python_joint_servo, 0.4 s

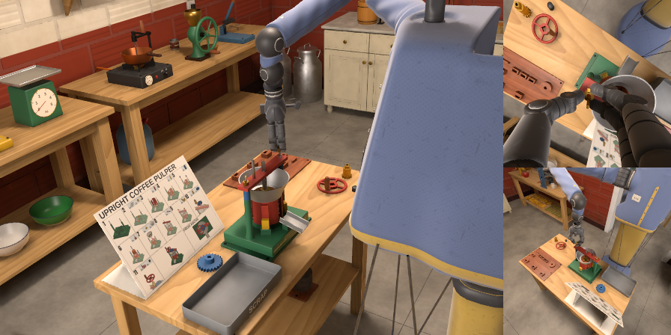R joints 112 50 -121 128 -75 2 48, 589 -305 290, -2 -7 -100, -43 90 -5, 7, tips 0 -16 176, 15 14 178, -15 14 177. Torso joints 800. Base. Camera -177 1094 1057, 47 -75 -47, -86 -50 -6
arm.servo_j([1.953, 0.881, -2.117, 2.227, -1.304, 0.035, 0.843])
arm.gripper.move(0.007)
arm.move_thumb(0.000, -0.016, 0.176)
arm.move_index(0.015, 0.014, 0.178)
arm.move_middle(-0.015, 0.014, 0.177)
torso.move(0.800)
base.move(0.000, 0.000, 0.000)

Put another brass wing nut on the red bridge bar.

arm.servo_j([1.933, 0.879, -2.120, 2.223, -1.296, 0.016, 0.850])
arm.gripper.move(0.000)
arm.move_thumb(0.000, -0.009, 0.174)
arm.move_index(0.015, 0.008, 0.176)
arm.move_middle(-0.015, 0.008, 0.175)
